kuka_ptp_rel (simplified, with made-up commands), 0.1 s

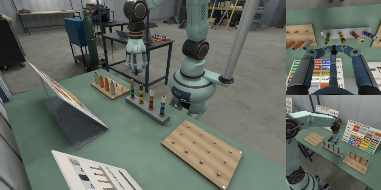R joints 11 4 108 3 59 -70, 399 -75 208, 0 1 -100, 54 84 1, 13, tips 0 -13 146, 14 8 146, -13 7 146. Torso joints 251. Base. Camera 833 404 496, -59 -58 -56, -71 70 2

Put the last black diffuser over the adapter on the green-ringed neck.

PTP_REL {A1 0.88, A2 0.86, A3 0.24, A4 0.09, A5 -1.05, A6 -1.74}
GRIP(0.1)
